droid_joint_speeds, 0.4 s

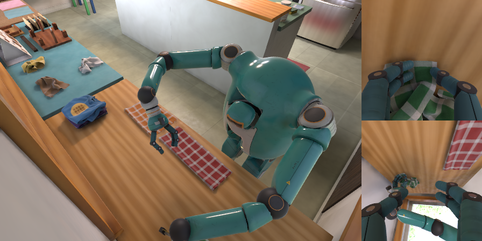R joints 72 55 -55 97 -71 65 37, 468 -50 1008, -3 66 -75, -98 -18 -12, 49, tips 0 -34 145, 12 33 147, -12 33 146. L joints 68 37 -58 49 -108 81 -126, 587 268 798, 1 0 -100, -85 -52 0, 30, tips 0 24 146, 12 -23 147, -12 -23 147. Torso joints 489. Base. Camera 677 438 1761, -33 -58 -74, -87 49 0

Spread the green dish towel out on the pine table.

[0.00, 0.00, 0.00, 0.00, 0.00, 0.00, 0.00, 0.61, 0.000, 0.000, 0.000, 0.000, 0.000, 0.000, 0.000, 0.000, 0.000, 0.01, -0.01, 0.00, -0.03, 0.00, -0.01, -0.02, 0.86, 0.000, -0.020, -0.006, 0.000, 0.018, -0.005, 0.000, 0.015, -0.003, -0.001, 0.000, 0.000, 0.000]
